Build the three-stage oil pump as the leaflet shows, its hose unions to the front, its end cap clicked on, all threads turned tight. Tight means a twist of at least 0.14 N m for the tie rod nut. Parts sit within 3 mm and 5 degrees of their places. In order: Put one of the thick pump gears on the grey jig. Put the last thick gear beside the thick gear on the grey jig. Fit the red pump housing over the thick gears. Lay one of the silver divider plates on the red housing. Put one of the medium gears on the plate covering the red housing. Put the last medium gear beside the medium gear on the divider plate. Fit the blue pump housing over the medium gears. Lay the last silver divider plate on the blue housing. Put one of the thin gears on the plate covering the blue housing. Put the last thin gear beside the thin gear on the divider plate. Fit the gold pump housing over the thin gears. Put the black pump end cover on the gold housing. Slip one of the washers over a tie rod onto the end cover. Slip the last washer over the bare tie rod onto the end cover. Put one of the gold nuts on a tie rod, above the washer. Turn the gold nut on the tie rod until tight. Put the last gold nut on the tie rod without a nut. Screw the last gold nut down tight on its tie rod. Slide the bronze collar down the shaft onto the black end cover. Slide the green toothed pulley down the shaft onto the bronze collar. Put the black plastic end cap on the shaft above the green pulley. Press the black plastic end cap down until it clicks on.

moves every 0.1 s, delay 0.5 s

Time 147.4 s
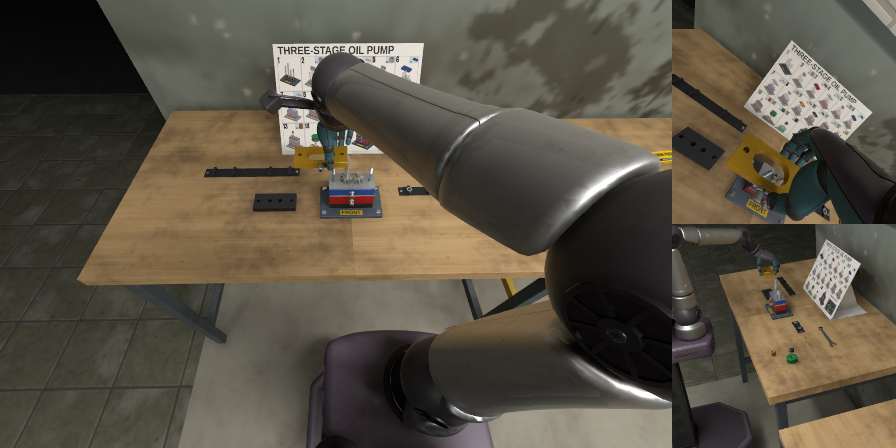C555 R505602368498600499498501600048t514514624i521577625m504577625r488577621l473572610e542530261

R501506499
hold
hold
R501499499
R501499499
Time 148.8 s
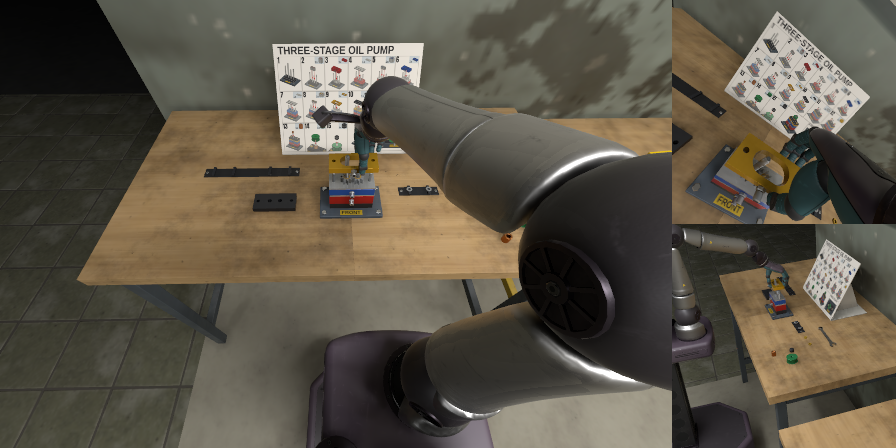C555 R518612373498600500498500600048t514514624i521577625m504577625r488577621l473572610e539530263

R501504499
R501503499
hold
R501500499
hold
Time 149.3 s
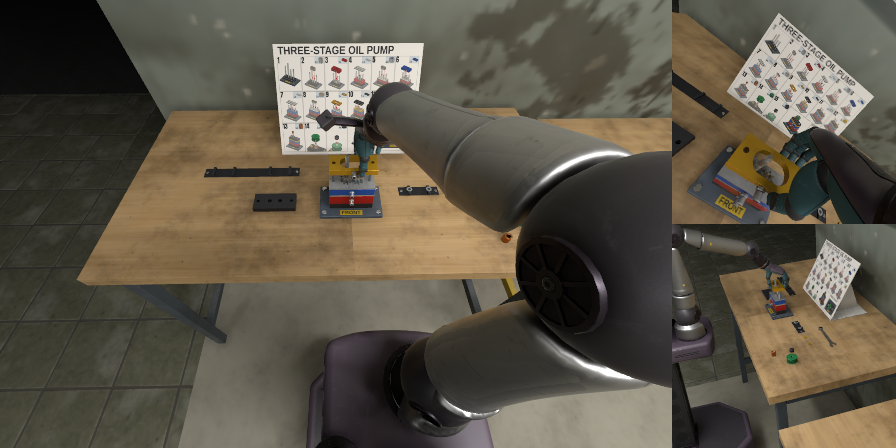C555 R518614373496600501497499600048t514514624i521577625m504577625r488577621l473572610e538530264

hold
R501503499
R501507499
R501514499
R501519499e487501507
R501520499
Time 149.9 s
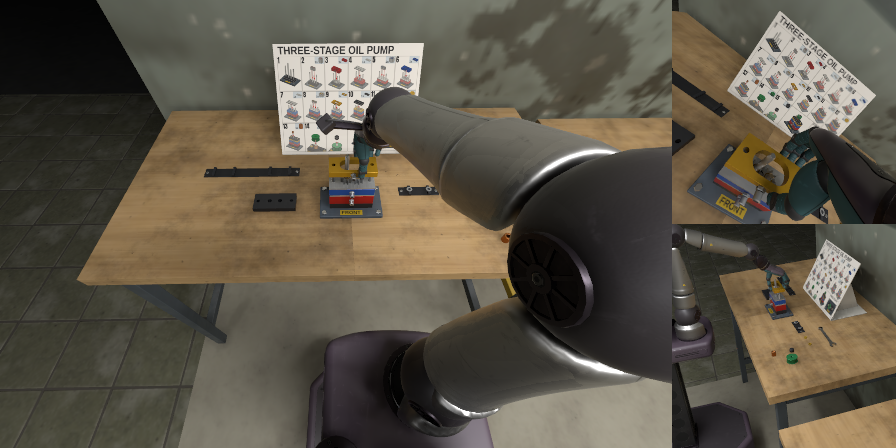C555 R518615373496600501497499600048t514514624i521577625m504577625r488577621l473572610e538530264

R500517499
R501511499500500500500
R501506499
R501502499
hold
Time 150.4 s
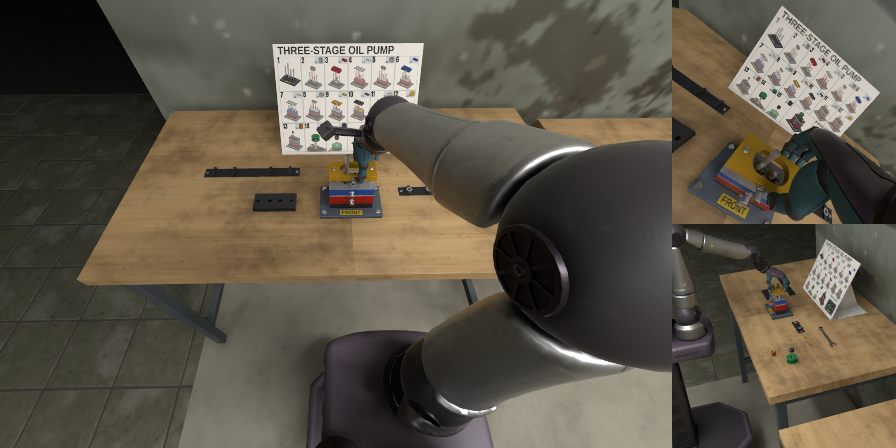C555 R518621373496600501497499600048t514514624i521577625m504577625r488577621l473572610e534531267

R501500499
hold
hold
Rt502526495i500486498m501492499r500497500
Rt500509499i500495499m500497499r500499500
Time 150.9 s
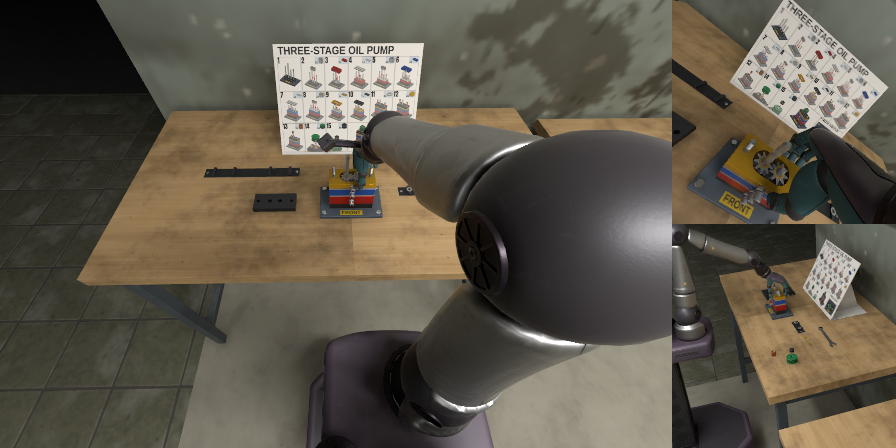C555 R518625373496600500497499600048t515514624i521577626m504577625r488577621l473572610e532531268

Rt500499500i500501500m500501500r500501500l500501500
Rt500497500i500503500m500503500r500503500l500504500
Rt500496500i500505500m500505500r500505500l500506500
Rt500488500i500513500m500513500r500512500l500516500
Rt500491500i500510500m500510500r500510500
Rt500496500i500506500m500506500r500506500
Rl500503499
hold
Rt500501500
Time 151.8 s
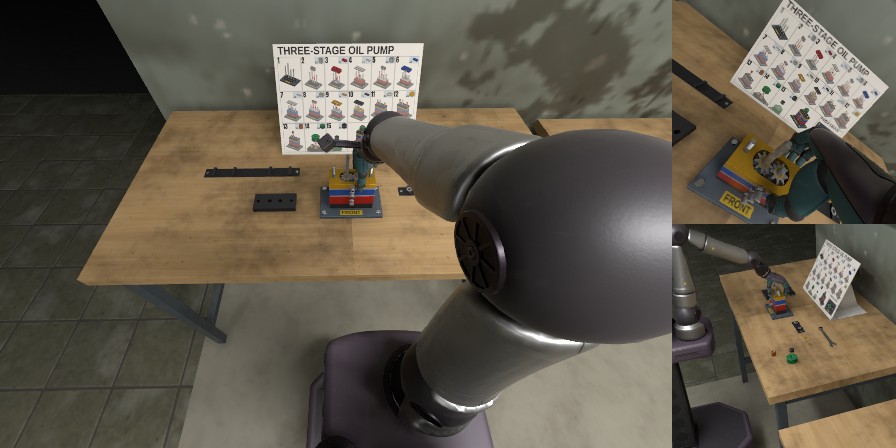C555 R518625373496600500497499600067t515505625i521587626m504587625r488586622l472585610e532531268

hold
R501496499
R501485499l500501500
R501470499
R500452499
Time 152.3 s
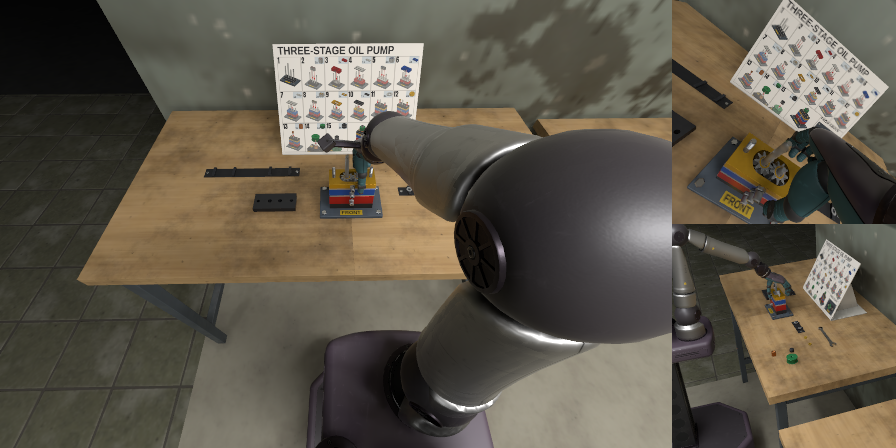C555 R518625373496600500497499600071t515504625i521590626m504590625r488590622l472591609e532531268

R498442499
R483447499
R464460498
R446478498499500499500
R436491498
R434504498
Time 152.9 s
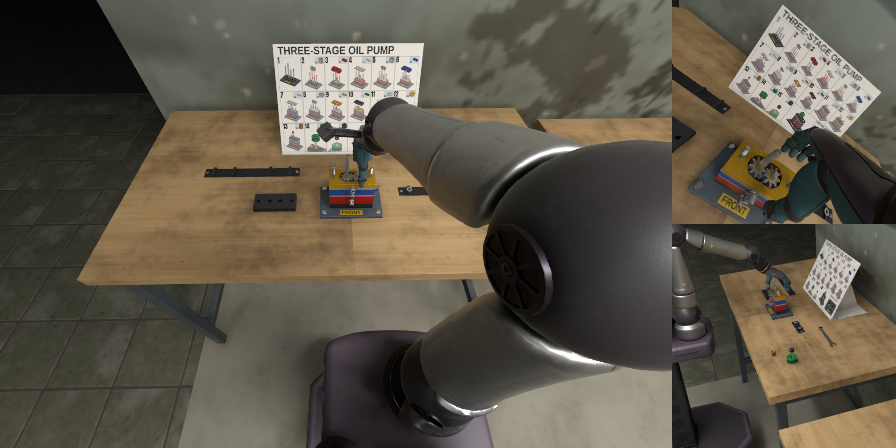C555 R518614373496600501497499600071t515504625i521590626m504590625r488590622l472592608e539530263

R434513498500501499500
R439526497e457508513
R444536497
R450545498500500499500
R455549498
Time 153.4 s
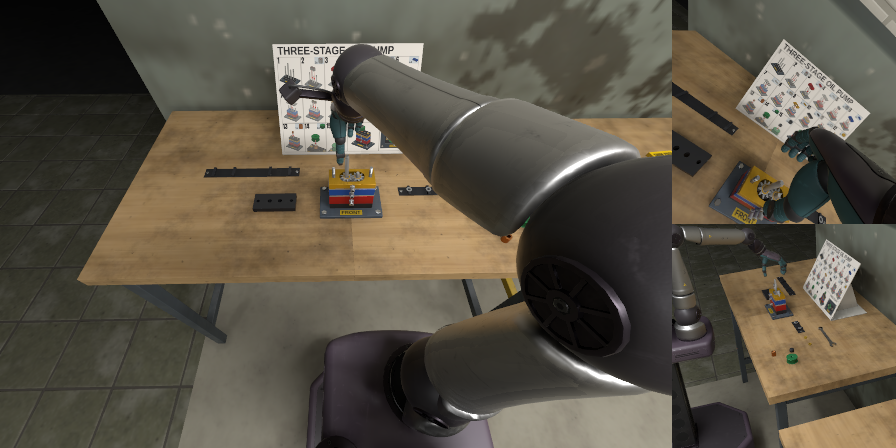C555 R499601373497600500497500600071t515504625i521590626m504590625r488590622l472592608e534531265

R461553498
R468554498
R479545498
R490532499
R498515499
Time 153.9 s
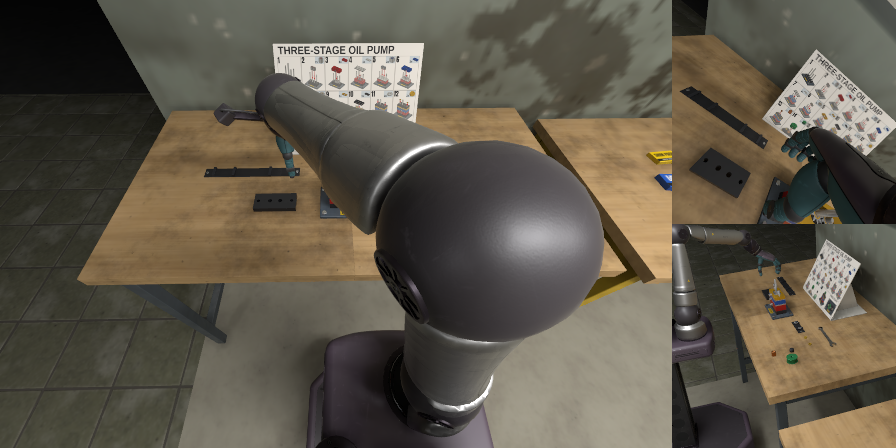C555 R474615372499600500498500600071t515504625i521590626m504590625r488590622l472592608e515535271

hold
R501500499
hold
hold
hold
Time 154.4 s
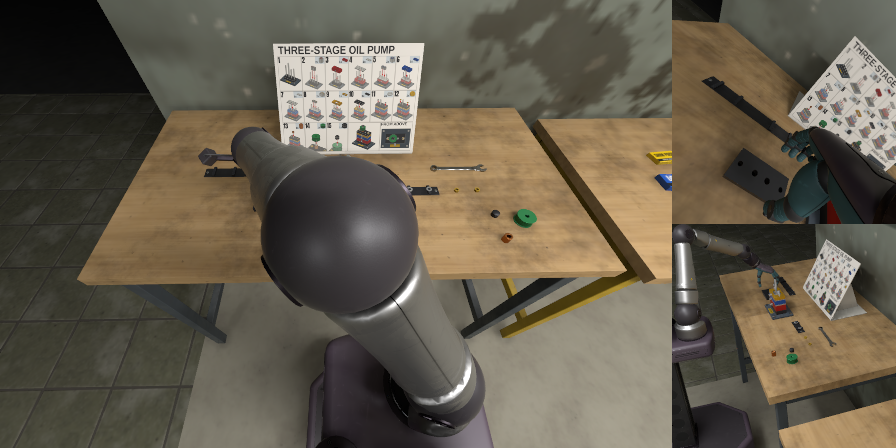C555 R463635372499600500498500600071t515504625i521590626m504590625r488590622l472592608e503541275

hold
R499506500500501499500
R497514500
R496525500
R496529499501500499500
R499527499
R500520499
hold
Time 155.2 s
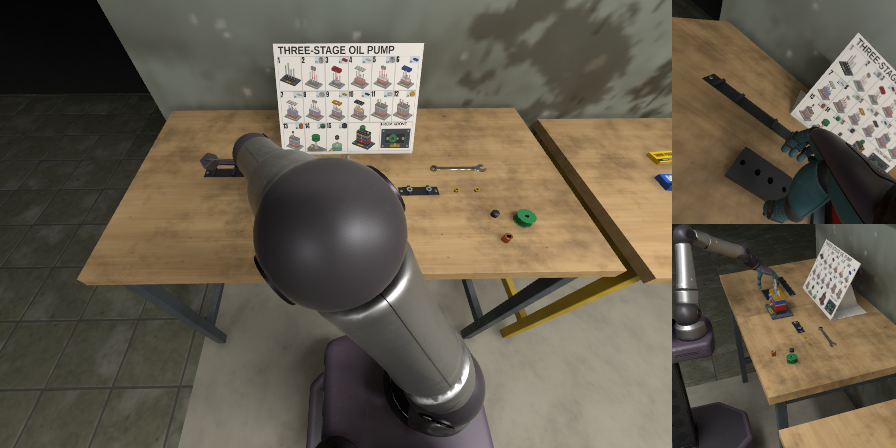C555 R463637372500600500498500600071t515504625i521590626m504590625r488590622l472592608e501542275

R501504499
hold
hold
hold
Rt500505500i500495500m500494500r500494500l500494501
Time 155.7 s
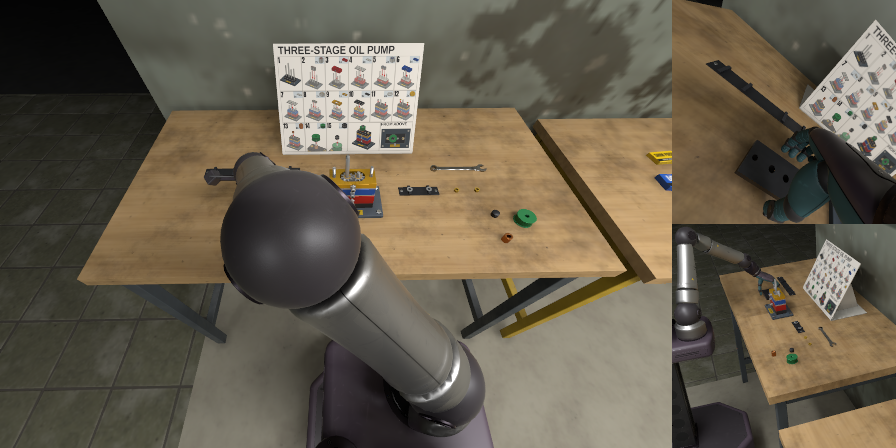C555 R462647372501600500498500600071t515504625i521590626m504590625r488590622l472592608e495546277

Rt500511500i500489500m500488500r500488500l500486501
Rt500511500i500489500m500488500r500488500l500487500
Rt500510500i500489500m500489500r500489500l500491500
Rt500504500i500495500m500500499r500501500
Rt501506499i500497499m500498499r500499500l500498500
R501499499t502525496i499489498m500494499r500497499
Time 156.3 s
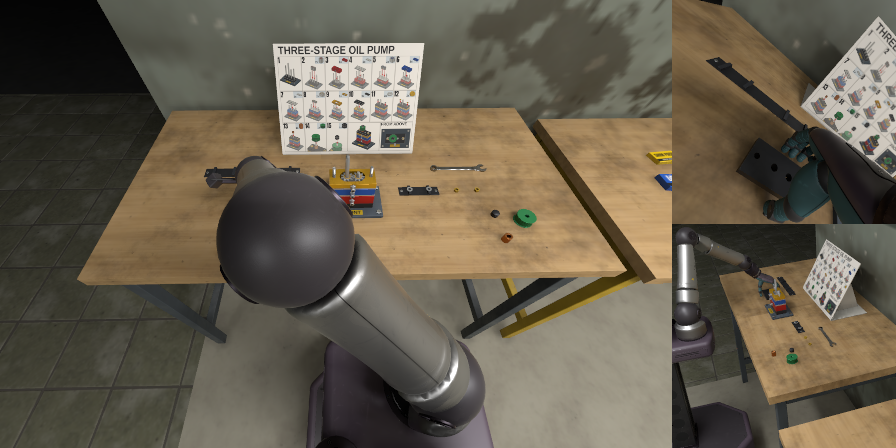C555 R462648372501600500498500600066t515506625i521587626m504587625r488586622l473588609e495546277

Rt503540489i499480496m500488498r500495499
Rt504544486i499477495m501487497r500494499
Rt503545484i500473493m501484496l500498500
Rr501494499l500497500
hold
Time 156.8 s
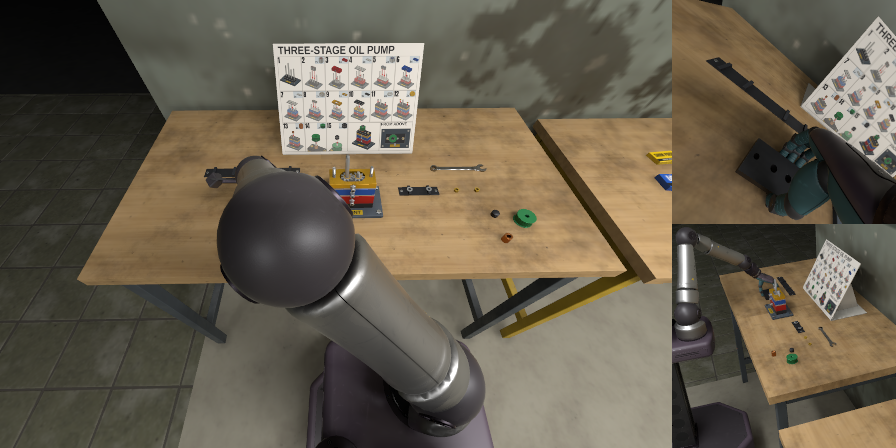C555 R462648372501600500498500600050t515513625i521578625m504578625r487578622l473575609e495546277

Rt502541486i499475494m500485496
Rt501537489i499477495m500486497r500495499
R501498499t500531492i499481496m500488497
R501493499t500528494i500482497r500496500
R501486499t499526494i500483497m501489498
R501474500t499526494m501490498
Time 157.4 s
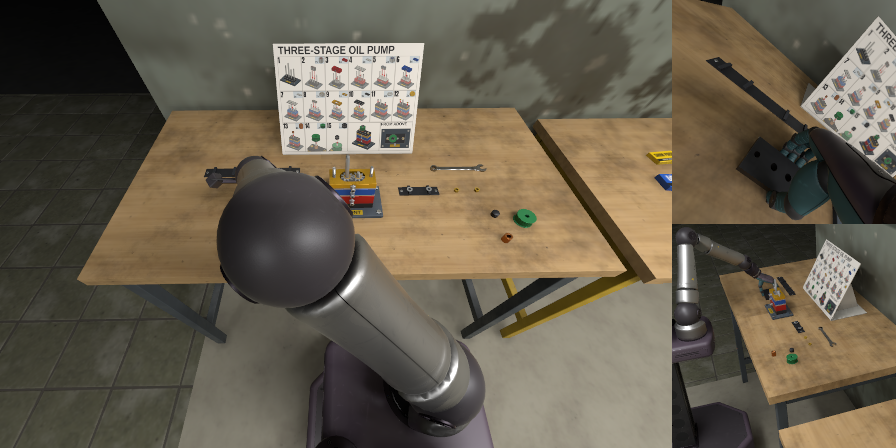C555 R462648372501600500498500600047t516515624i521578625m504578625r488577621l473572609e495546277

R503464500t499526494i500485497
R509451500t500529493i499483497
R517443499t501534491i499481496m500488497r500495499
R526438499t501537490i499479496
R532439499t501538489i500479495m500487496
R535441500r501495499
